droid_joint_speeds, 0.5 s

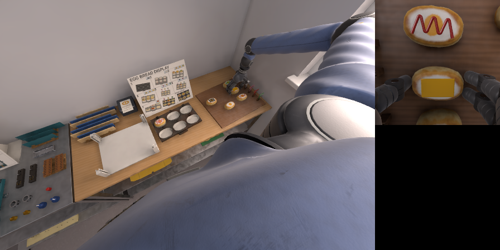R joints 82 76 -114 81 -58 3 12, 603 -793 42, 0 0 -100, 10 100 1, 86, tips 0 -54 177, 15 54 178, -15 54 178. Torso joints 909. Base. Head -31 60. Camera 112 -45 857, 43 -25 -87, -51 -86 0

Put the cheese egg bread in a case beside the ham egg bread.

[0.00, 0.00, 0.00, 0.00, 0.00, 0.00, 0.00, 0.54, 0.000, 0.015, 0.000, 0.000, -0.014, 0.000, 0.000, -0.014, 0.000, 0.000, 0.000, 0.000, 0.000, 0.00, 0.00]
